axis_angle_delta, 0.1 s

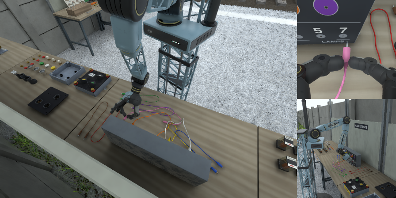R 575 110 108, 66 12 -74, 22 -97 4, 6, tips 0 -16 158, 30 94 176, 0 13 161, -30 95 176. Camera 779 549 855, -43 -46 -78, -70 71 -3

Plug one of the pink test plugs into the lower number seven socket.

position: 1.3 0.4 -3.4; rotation: 0.12 -0.01 0.99 3.8; gripper: 0.0; thumb: 0.0 1.5 -0.9; index: 0.0 0.1 0.0; middle: 0.0 -2.7 -1.9; ring: 0.0 0.0 0.0
